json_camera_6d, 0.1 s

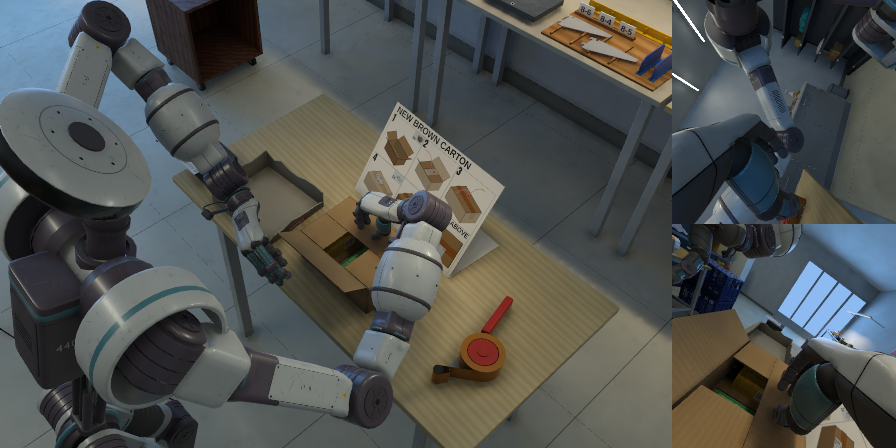R 87 12 1767, -15 49 86, -66 -70 28, 23, tips 22 36 153, 30 80 155, 6 80 154. L -132 104 1588, 64 69 34, -4 -40 91, 60, tips 21 -18 153, 30 -99 155, 6 -98 154. Base. Camera 1483, -1 -66 -75
{"right": {"position": [0.087, 0.012, 1.767], "rotation": [-0.738, 0.525, -0.425, -0.659, -0.698, 0.280], "gripper": 0.023, "thumb": [0.022, 0.036, 0.153], "index": [0.030, 0.080, 0.155], "middle": [0.006, 0.080, 0.154]}, "left": {"position": [-0.132, 0.104, 1.588], "rotation": [-0.766, 0.601, 0.228, -0.045, -0.403, 0.914], "gripper": 0.060, "thumb": [0.021, -0.018, 0.153], "index": [0.030, -0.099, 0.155], "middle": [0.006, -0.098, 0.154]}, "base": [0.000, 0.000, 0.000]}

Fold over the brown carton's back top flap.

{"right": {"position": [0.089, 0.014, 1.771], "rotation": [-0.739, 0.520, -0.428, -0.655, -0.702, 0.278], "gripper": 0.031, "thumb": [0.024, 0.028, 0.154], "index": [0.030, 0.080, 0.154], "middle": [0.006, 0.080, 0.154]}, "left": {"position": [-0.114, 0.115, 1.622], "rotation": [-0.809, 0.538, 0.236, 0.038, -0.353, 0.935], "gripper": 0.060, "thumb": [0.021, -0.018, 0.153], "index": [0.030, -0.099, 0.155], "middle": [0.006, -0.098, 0.154]}, "base": [0.000, 0.000, 0.000]}
